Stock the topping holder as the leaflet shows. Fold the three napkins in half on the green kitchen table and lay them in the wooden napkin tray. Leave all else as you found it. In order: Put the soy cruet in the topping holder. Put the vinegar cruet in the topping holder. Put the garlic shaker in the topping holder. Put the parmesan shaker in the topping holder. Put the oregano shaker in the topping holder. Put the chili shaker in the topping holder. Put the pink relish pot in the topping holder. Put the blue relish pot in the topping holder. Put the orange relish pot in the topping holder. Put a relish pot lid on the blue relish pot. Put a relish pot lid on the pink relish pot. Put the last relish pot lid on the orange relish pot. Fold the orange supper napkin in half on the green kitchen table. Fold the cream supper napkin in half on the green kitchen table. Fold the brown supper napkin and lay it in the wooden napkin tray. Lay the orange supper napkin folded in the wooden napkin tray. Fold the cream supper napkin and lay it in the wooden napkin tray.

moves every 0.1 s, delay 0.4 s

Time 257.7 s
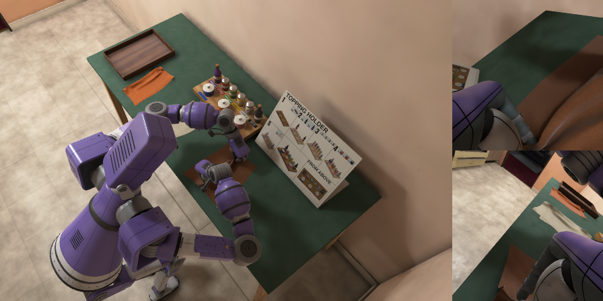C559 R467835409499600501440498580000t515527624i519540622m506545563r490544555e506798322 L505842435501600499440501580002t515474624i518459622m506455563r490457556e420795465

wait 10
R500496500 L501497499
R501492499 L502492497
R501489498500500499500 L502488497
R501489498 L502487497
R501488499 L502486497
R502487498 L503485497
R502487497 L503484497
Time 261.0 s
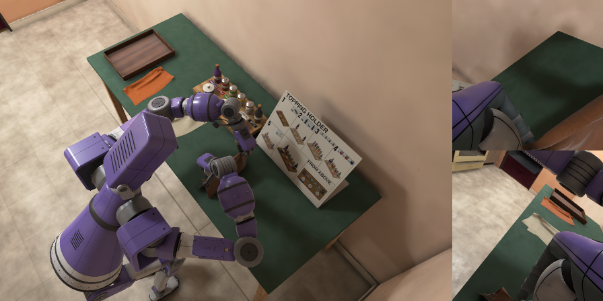C559 R471813404499600501440499580000t515527624i519540622m506545563r490544555e507787318 L510816428501600499440501580001t515473624i518459622m506455563r490457556e427782461

hold
hold
hold
hold
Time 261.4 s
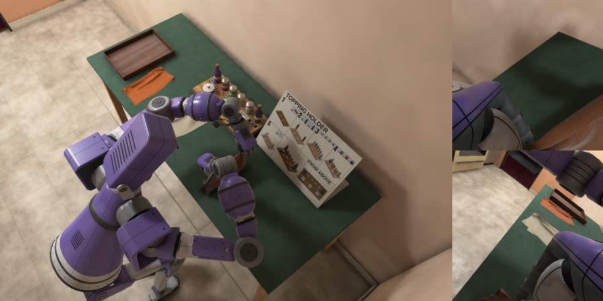C559 R471812404499600501440499580000t515527624i519540622m506545563r490544555e507787318 L511816428501600499440501580001t515473624i518459622m506455563r490457556e427781461

hold
hold
hold
hold
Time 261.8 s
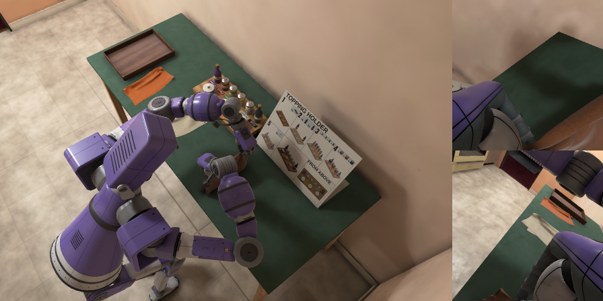C559 R471812404499600501440499580000t515527624i519540622m506545563r490544555e507787318 L511816428501600499440501580001t515473624i518459622m506455563r490457556e427781461

hold
R499499501 L499499500
R497496503 L498496502
R496494506 L496493505
